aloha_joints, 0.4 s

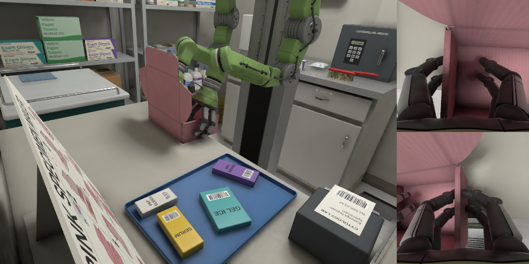R joints -19 -27 33 101 155 82 -89, 486 -63 928, 58 17 -80, -2 -97 -23, 3, tips 18 -13 146, 18 5 144, -18 9 145, -18 -10 143. L joints -11 -15 19 105 144 98 -111, 499 144 908, 47 2 -88, -1 -100 -3, 60, tips 18 38 146, 18 -38 146, -18 -38 147, -18 37 147. Torso joints 803. Base. Camera 968 709 1279, -59 -67 -46, -77 64 5
[-0.192, -0.254, 0.333, 1.827, 2.508, 1.711, -1.929, 0.47, 0.018, 0.038, 0.146, 0.018, -0.038, 0.146, -0.018, -0.038, 0.147, -0.018, 0.037, 0.147, -0.335, -0.480, 0.581, 1.755, 2.704, 1.435, -1.555, 0.02, 0.018, -0.013, 0.146, 0.018, 0.005, 0.144, -0.018, 0.009, 0.145, -0.018, -0.010, 0.143, 0.803, 0.000, 0.000, 0.000]

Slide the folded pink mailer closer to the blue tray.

[-0.210, -0.248, 0.313, 1.803, 2.490, 1.677, -1.895, 0.48, 0.018, 0.038, 0.146, 0.018, -0.038, 0.146, -0.018, -0.038, 0.147, -0.018, 0.057, 0.148, -0.393, -0.459, 0.595, 1.723, 2.589, 1.483, -1.531, 0.00, 0.018, 0.012, 0.132, 0.018, -0.017, 0.130, -0.018, -0.023, 0.125, -0.018, 0.008, 0.132, 0.803, 0.000, 0.000, 0.000]
